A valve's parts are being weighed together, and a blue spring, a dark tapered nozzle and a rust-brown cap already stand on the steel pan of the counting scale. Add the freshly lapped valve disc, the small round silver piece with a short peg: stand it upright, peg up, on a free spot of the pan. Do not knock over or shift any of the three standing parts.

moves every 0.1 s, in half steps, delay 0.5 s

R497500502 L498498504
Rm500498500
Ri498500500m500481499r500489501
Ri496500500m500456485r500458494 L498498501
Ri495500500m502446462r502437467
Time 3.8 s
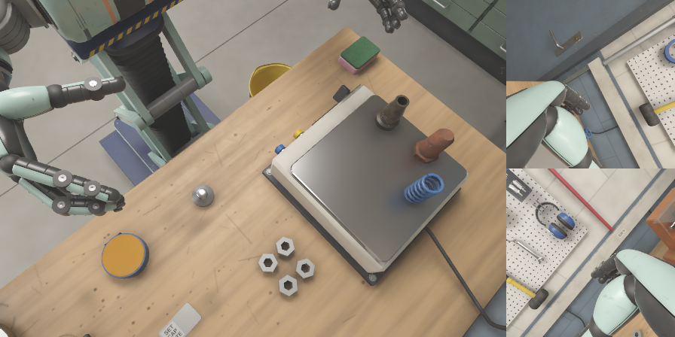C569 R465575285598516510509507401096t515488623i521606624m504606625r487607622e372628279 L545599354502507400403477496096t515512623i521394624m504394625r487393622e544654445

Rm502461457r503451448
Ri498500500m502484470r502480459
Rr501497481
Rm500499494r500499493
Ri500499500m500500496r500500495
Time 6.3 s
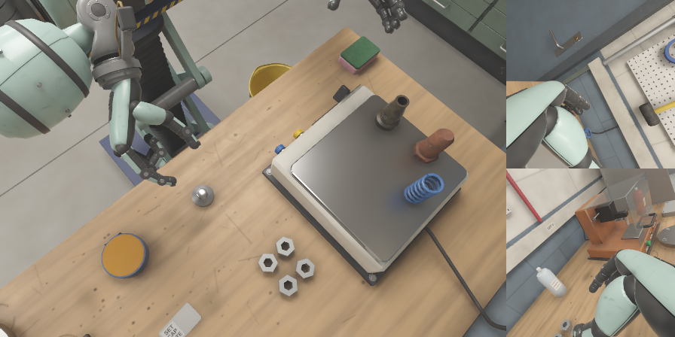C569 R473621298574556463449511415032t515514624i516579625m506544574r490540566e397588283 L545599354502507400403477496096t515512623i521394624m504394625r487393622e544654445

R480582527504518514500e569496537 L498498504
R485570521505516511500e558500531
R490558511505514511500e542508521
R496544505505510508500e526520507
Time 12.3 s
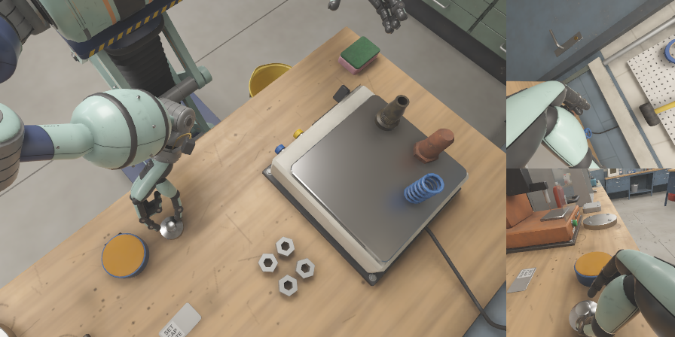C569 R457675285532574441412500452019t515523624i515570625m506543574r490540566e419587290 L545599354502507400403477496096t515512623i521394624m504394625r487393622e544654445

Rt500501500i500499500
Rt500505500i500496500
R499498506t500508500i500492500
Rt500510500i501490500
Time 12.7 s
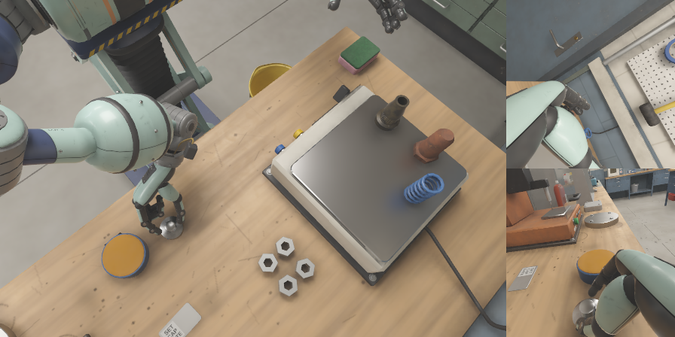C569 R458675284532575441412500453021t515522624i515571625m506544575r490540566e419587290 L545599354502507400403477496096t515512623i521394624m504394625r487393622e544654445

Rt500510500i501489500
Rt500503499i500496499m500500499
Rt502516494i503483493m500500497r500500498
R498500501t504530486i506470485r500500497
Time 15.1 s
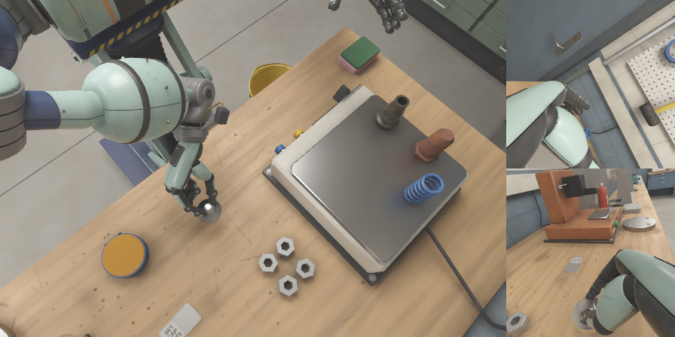C569 R484659292548575454432500427006t514532623i516561625m507545563r490543556e425577298 L545599354502507400403477496096t515512623i521394624m504394625r487393622e544654445

R599476531502470499500
R595486529499472498500
R587498527499474498500
R577508524499474498500
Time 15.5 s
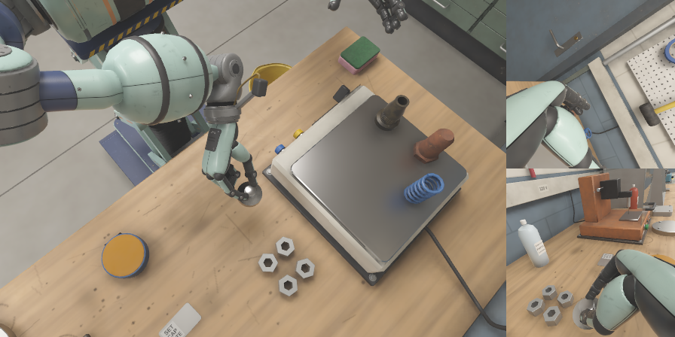C569 R505649298556575464446499416006t514532623i516561625m507545563r490543556e431575303 L545599354502507400403477496096t515512623i521394624m504394625r487393622e544654445

R563516521500476500500t509536482i507465481
R547522515500478500500
R531522511501482497500e517550489
R516520506501486497500e509552480
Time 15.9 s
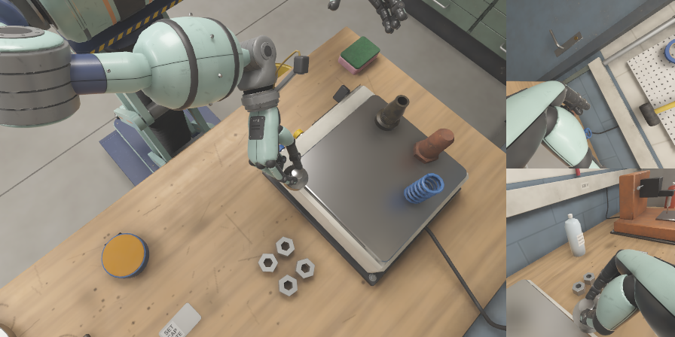C569 R526645305562575476464499407006t514532623i516561625m507545563r490543556e438578309 L545600354502507400403477496096t515512623i521394624m504394625r487393622e544654445

R504514502500490500500
R500508500500494500500
Rt503536482
hold
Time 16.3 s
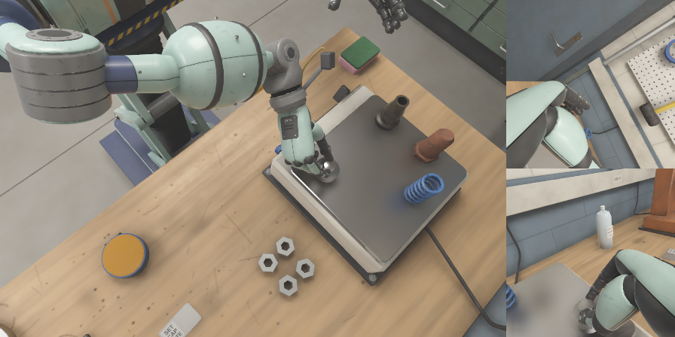C569 R539649309565575486480499402006t517532624i516561625m507545563r490543556e443584310 L545600354502507400403477496096t515512623i521394624m504394625r487393622e544654445

hold
hold
R496498500500500500500
hold
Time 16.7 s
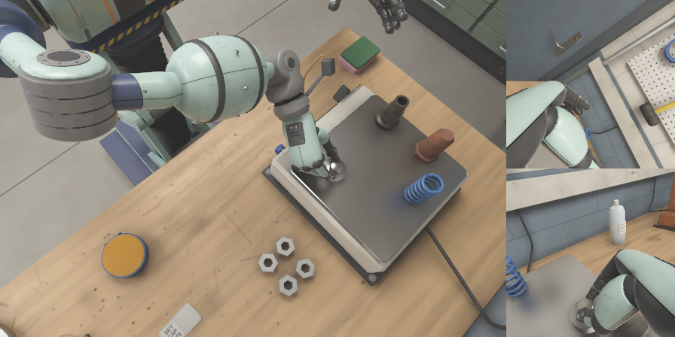C569 R541652309566575491486500401006t519532624i516561625m507545563r490543556e443587308 L545599354502507400403477496096t515512623i521394624m504394625r487393622e544654445

R498498501
Rt502536482
hold
hold
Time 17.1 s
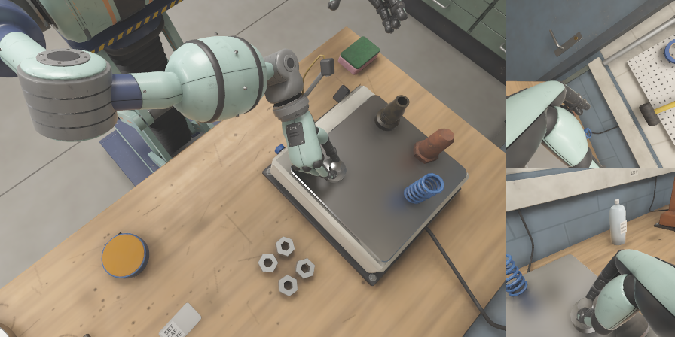C569 R541652309566575491486499401006t518532624i516561625m507545563r490543556e443587308 L545599354502507400403477496096t515512623i521394624m504394625r487393622e544654445

R497498502
hold
hold
hold
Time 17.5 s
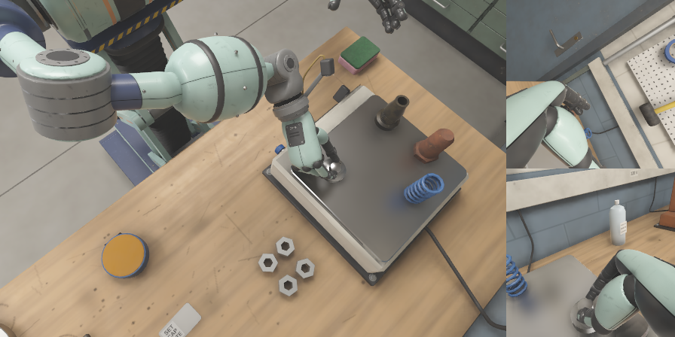C569 R541652309566575490486499401006t518532624i516561625m507545563r490543556e443587308 L545599354502507400403477496096t515512623i521394624m504394625r487393622e544654445

Rt501523491i504477490
Rt500504499i501496499
Rt500499500i500501500
hold
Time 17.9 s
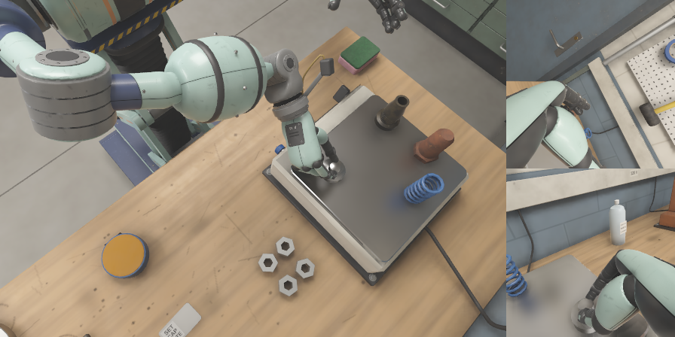C569 R541652309566575491486499401006t517532624i516561625m507545563r490543556e442587308 L545599354502507400403477496096t515512623i521394624m504394625r487393622e544654445

Rt501500500
Ri500501500
Rt501497500i500504500
Rt500492500i500509500m500500502r500498504
Rt499490500i500509500m500498507r500499505
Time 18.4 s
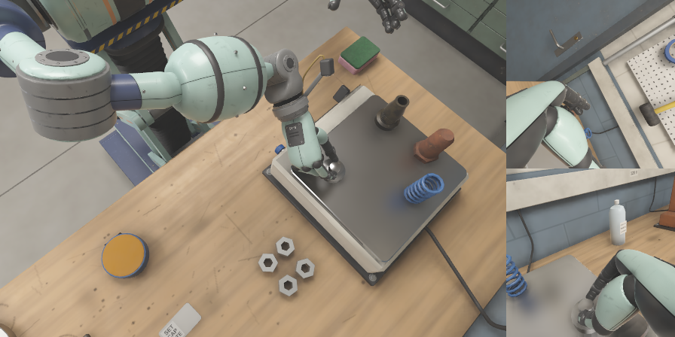C569 R541652309566575491486499401009t516530624i515563625m507545563r490543556e442587308 L545599354502507400403477496096t515512623i521394624m504394625r487393622e544654445

Rt499494500m500499508r500499505
Rt499498500i500502500m499499507r500499505
Rm499500505r500499505
R497496502
R493490504
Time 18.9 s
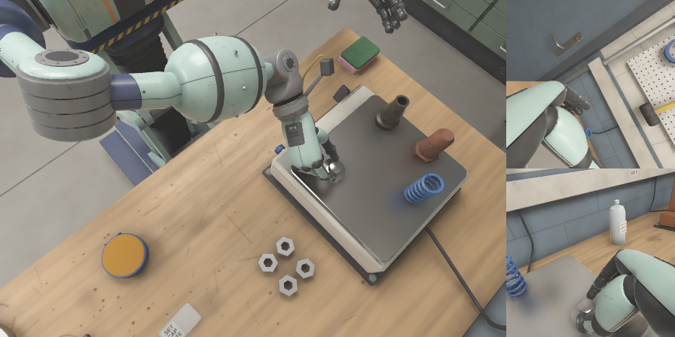C569 R541652309566575491486499401018t517524624i515570625m507545564r490542558e442586308 L545599354502507400403477496096t515512623i521394624m504394625r487393622e544654445

R487480506
R480466506
R470452505
R459442507
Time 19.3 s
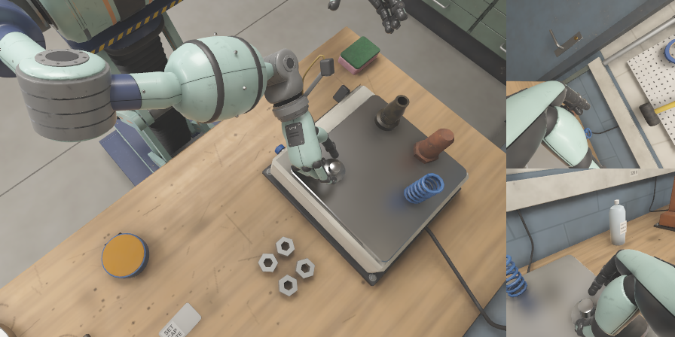C569 R541652309566575491486499401023t516520624i515573625m506543573r490541565e442586308 L545599354502507400403477496096t515512623i521394624m504394625r487393622e544654445

R452436510
R444432510
R444432510
R449442509
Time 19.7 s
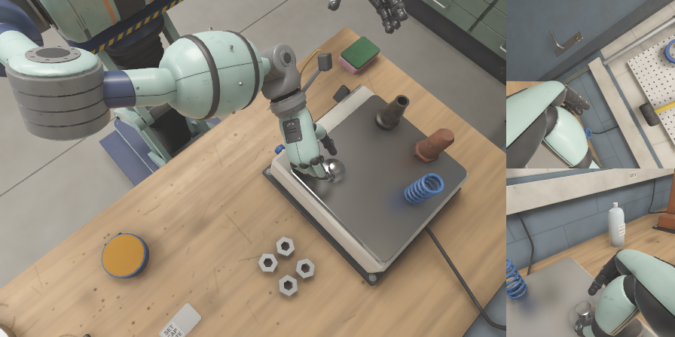C569 R538646310566575490486499401023t516520624i515573625m506543574r490541566e439582307 L545600354502507400403477496096t515512623i521394624m504394625r487393622e544654445

R455454508
R464466507
R475474506502500499500
R488488503
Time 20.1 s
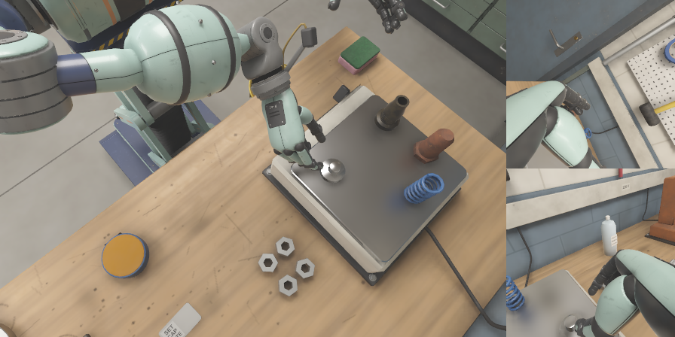C569 R528633311566575490486499401023t515520624i515573625m506543574r490541566e429573304 L545599354502507400403477496096t515512623i521394624m504394625r487393622e544654445

R495496503
hold
hold
hold
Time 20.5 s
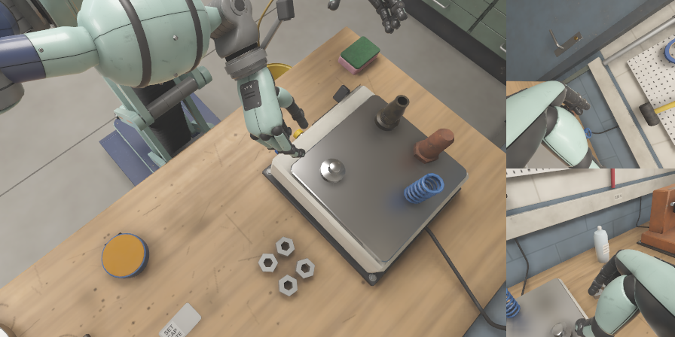C569 R519624312566575491487499401023t515520624i515573625m506543574r490541566e422568303 L545599354502507400403477496096t515512623i521394624m504394625r487393622e544654445

hold
hold
hold
hold
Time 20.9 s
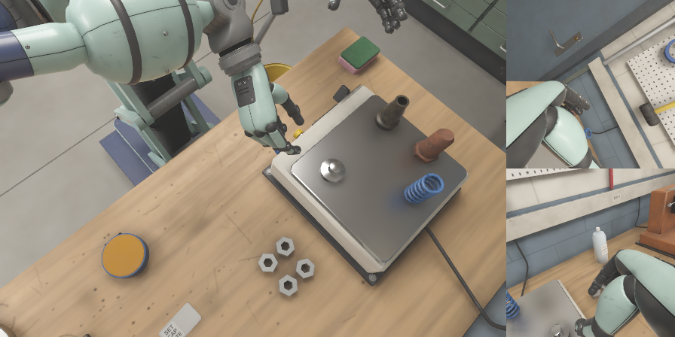C569 R519624312566574491486500401023t515520624i515573625m506543574r490541566e421568303 L545600354502507400403477496096t515512623i521394624m504394625r487393622e544654445

hold
hold
hold
hold
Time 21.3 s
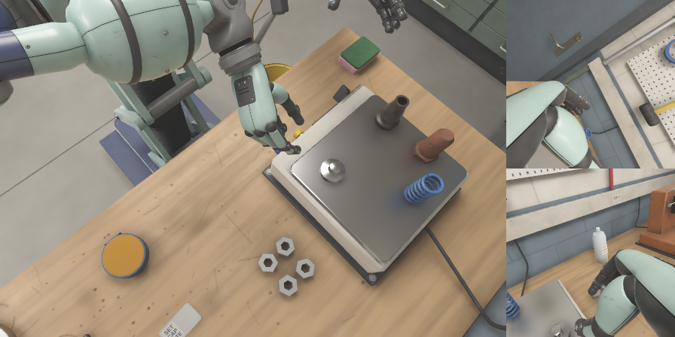C569 R519624312566574491486500401023t515520624i515573625m506543574r490541566e421568303 L545599354502507400403477496096t515512623i521394624m504394625r487393622e544654445

hold
hold
hold
hold
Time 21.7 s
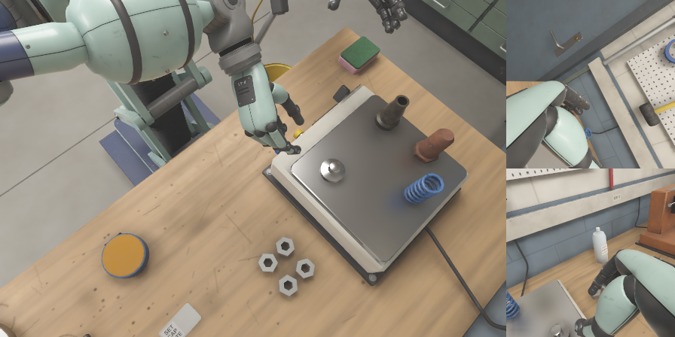C569 R519624312566574491486500401023t515520624i515573625m506543574r490541566e421568303 L545599354502507400403477496096t515512623i521394624m504394625r487393622e544654445

done
